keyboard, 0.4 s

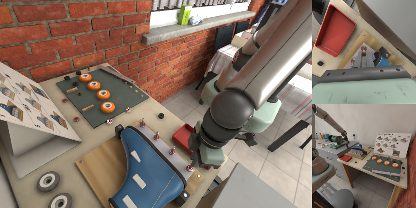R 177 417 212, 0 100 0, -4 0 -100, 11. Base. Camera 526, 10 69 72, 99 -14 0

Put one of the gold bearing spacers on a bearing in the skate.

> f5 s1 q6 x11
